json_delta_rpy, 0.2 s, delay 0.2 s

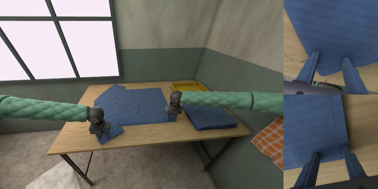R 708 -138 19, 0 0 -100, 24 -97 0, 42. L 490 308 20, 0 0 -100, 24 -97 0, 42. Base. Head 8 35. Camera 150 14 628, 81 11 -58, 14 -99 0

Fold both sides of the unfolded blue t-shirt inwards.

{"left": {"position": {"x": 0.3, "y": -0.6, "z": 0.1}}}
